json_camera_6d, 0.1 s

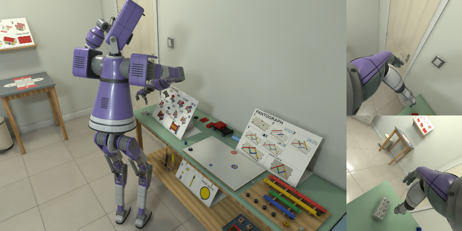R -255 -119 2025, 2 70 71, -81 -40 42, 78, tips 15 0 125, 24 93 126, 6 93 125, -10 40 66. L -366 -596 1905, 75 49 45, 26 41 -87, 96, tips 15 12 123, 21 -106 124, 4 -106 125, -13 -107 122. Base. Camera 981, -1 -87 -48
{"right": {"position": [-0.255, -0.119, 2.025], "rotation": [-0.580, 0.590, -0.562, -0.815, -0.402, 0.418], "gripper": 0.078, "thumb": [0.015, 0.000, 0.125], "index": [0.024, 0.093, 0.126], "middle": [0.006, 0.093, 0.125], "ring": [-0.010, 0.040, 0.066]}, "left": {"position": [-0.366, -0.596, 1.905], "rotation": [0.611, -0.770, -0.182, 0.262, 0.414, -0.872], "gripper": 0.096, "thumb": [0.015, 0.012, 0.123], "index": [0.021, -0.106, 0.124], "middle": [0.004, -0.106, 0.125], "ring": [-0.013, -0.107, 0.122]}, "base": [0.000, 0.000, 0.000]}

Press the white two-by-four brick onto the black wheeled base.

{"right": {"position": [-0.255, -0.119, 2.025], "rotation": [-0.579, 0.590, -0.562, -0.815, -0.401, 0.419], "gripper": 0.078, "thumb": [0.015, 0.001, 0.125], "index": [0.024, 0.094, 0.126], "middle": [0.006, 0.093, 0.125], "ring": [-0.010, 0.040, 0.066]}, "left": {"position": [-0.367, -0.596, 1.905], "rotation": [0.610, -0.771, -0.183, 0.262, 0.414, -0.872], "gripper": 0.096, "thumb": [0.015, 0.012, 0.123], "index": [0.021, -0.106, 0.124], "middle": [0.004, -0.106, 0.125], "ring": [-0.013, -0.107, 0.122]}, "base": [-0.004, 0.004, -0.046]}
